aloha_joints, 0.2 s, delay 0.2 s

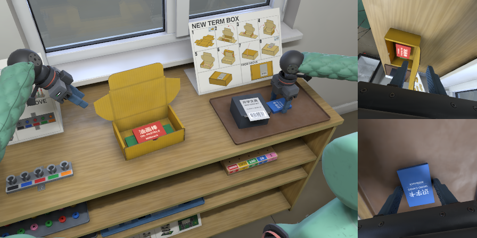R joints 91 60 -91 118 90 -89 -34, 677 -283 18, 0 0 -100, -100 -4 0, 68. L joints 115 71 -105 95 129 -82 -62, 750 465 209, 3 -57 -82, 100 9 -2, 40. Torso joints 446. Base. Camera -72 435 901, 65 -24 -72, -34 -94 1
[2.003, 1.238, -1.837, 1.650, 2.259, -1.422, -1.079, 0.37, 1.580, 1.040, -1.590, 2.059, 1.564, -1.552, -0.593, 0.62, 0.446, 0.000, 0.000, 0.000]

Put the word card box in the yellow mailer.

[2.003, 1.238, -1.836, 1.650, 2.258, -1.422, -1.079, 0.37, 1.580, 1.038, -1.591, 2.057, 1.565, -1.555, -0.593, 0.43, 0.446, 0.000, 0.000, 0.000]
